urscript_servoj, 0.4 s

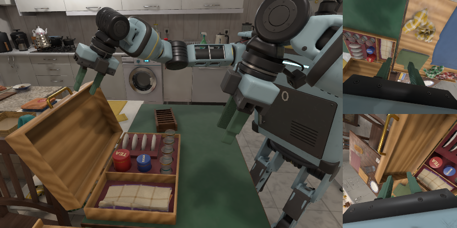R joints 103 22 -55 57 47 -92 -78, 711 -274 1187, 51 -13 -85, -85 -22 -48, 38. L joints 109 32 -70 103 -92 97 -142, 487 103 1177, 25 -17 -95, 54 84 -1, 45. Torso joints 487. Base. Camera 736 342 1386, -41 -79 -46, -88 47 -1
servoj([1.7923, 0.3906, -0.9583, 0.9899, 0.8230, -1.6108, -1.3552]) # right
rq_move(168) # right
servoj([1.8979, 0.5561, -1.2141, 1.7986, -1.6121, 1.6916, -2.4738]) # left
rq_move(151) # left
set_torso([0.487])
set_base([0.000, 0.000, 0.0000])

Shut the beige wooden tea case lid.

servoj([1.7623, 0.4385, -0.9171, 1.0016, 0.7516, -1.5458, -1.1543]) # right
